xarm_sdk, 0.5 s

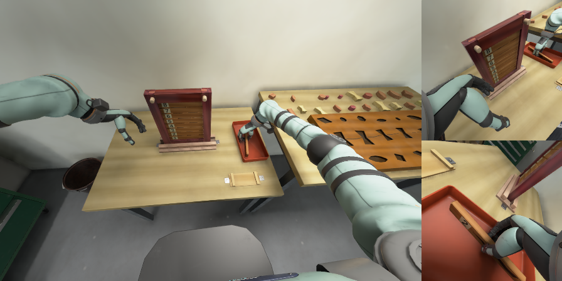R 585 -257 742, -5 -18 -98, 14 97 -19, 8, tips 13 28 105, 18 50 103, 3 49 101. L 460 192 983, -35 -36 -87, -94 17 31, 60, tips 13 -3 104, 18 -75 106, 4 -76 105. Base. Camera 148 -9 1344, 59 -8 -80, -11 -99 2
right.set_servo_cartesian([585.0, -257.0, 741.9, -169.2, -1.6, 171.5])
right.set_gripper_position(86)
right.move_thumb(13.3, 28.4, 104.9)
right.move_index(18.2, 49.8, 102.8)
right.move_middle(3.5, 48.7, 101.2)
left.set_servo_cartesian([460.4, 192.4, 983.3, 160.2, -23.1, -92.0])
left.set_gripper_position(628)
left.move_thumb(13.0, -3.4, 104.2)
left.move_index(17.8, -75.3, 105.5)
left.move_middle(3.7, -75.8, 104.8)
base.move(0.0, 0.0, 0.0)

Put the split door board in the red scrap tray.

right.set_servo_cartesian([584.8, -257.1, 783.4, -169.2, -1.6, 171.5])
right.set_gripper_position(253)
right.move_thumb(13.3, 18.7, 105.0)
right.move_index(18.2, 58.8, 104.4)
right.move_middle(3.4, 58.3, 103.3)
left.set_servo_cartesian([460.5, 192.5, 983.2, 160.2, -23.1, -92.0])
left.set_gripper_position(629)
left.move_thumb(13.0, -3.3, 104.2)
left.move_index(17.8, -75.5, 105.5)
left.move_middle(3.7, -76.4, 104.7)
base.move(0.1, 0.0, 0.0)
